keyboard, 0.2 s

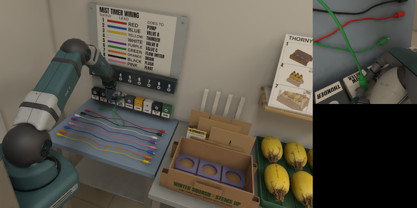R -148 696 1160, 66 59 46, -73 65 21, 7, tips 21 31 107, 18 62 108, 6 45 63. Camera 779, 4 52 85, 100 -9 0

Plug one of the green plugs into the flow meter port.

> a3 r2 s4 x1 thumb 0 1 -1
